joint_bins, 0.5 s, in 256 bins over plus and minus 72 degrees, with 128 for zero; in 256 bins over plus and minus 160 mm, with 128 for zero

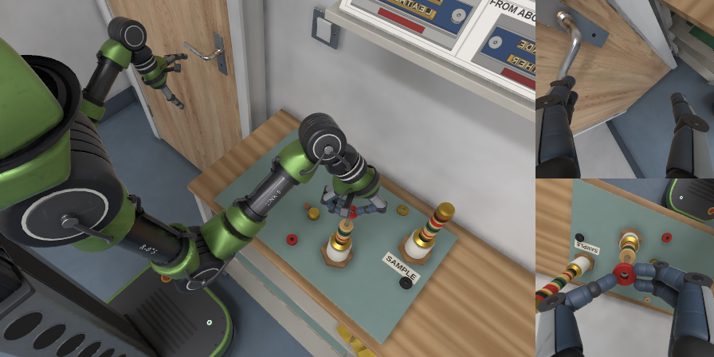R joints 16 8 121 -33 -96 -144, 484 -407 1050, 3 -8 -100, -42 91 -9, 20, tips 0 -18 128, 12 19 130, -12 18 131. L joints 9 0 121 18 -116 28, 530 258 998, 64 10 -76, -61 -53 -59, 126, tips 0 75 145, 12 -74 147, -12 -74 147. Torso joints 702. Base. Camera 80 -552 1775, 39 39 -83, 68 -73 -2

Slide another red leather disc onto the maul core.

132 121 130 136 139 135 9 128 128 128 128 128 128 128 128 128 128 128 128 128 128 128 255 128 128 128 128 128 128 128 128 128 128 128 128 128
